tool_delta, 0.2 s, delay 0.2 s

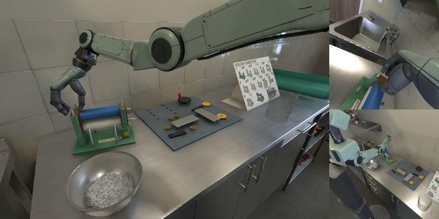R -361 269 556, 5 100 -5, -94 3 -34, 33, tips 20 31 148, 27 83 150, 5 82 150, -16 80 146. Base. Camera 448, -1 45 89, 100 2 0

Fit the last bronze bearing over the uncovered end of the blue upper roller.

R500500499500500500506t500495501i500501500m500501500r500501500 B500500500
